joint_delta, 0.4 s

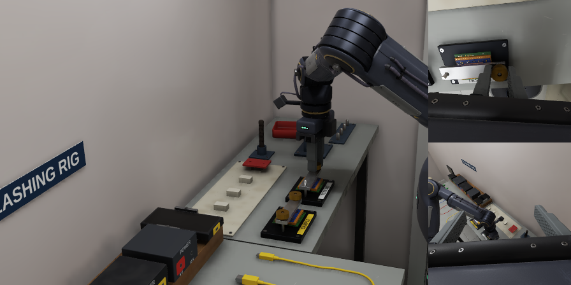R joints 40 -28 32 77 49 83 130, 327 -115 583, 59 70 -41, 77 -64 1, 110. L joints 19 43 52 111 -57 67 -126, 406 100 51, 0 0 -100, -17 -98 0, 25. Torso joints 424. Camera 69 1429 619, 38 -86 -35, -92 -39 -5

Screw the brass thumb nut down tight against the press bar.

R500500499502500499499500 L536541562499458544145515
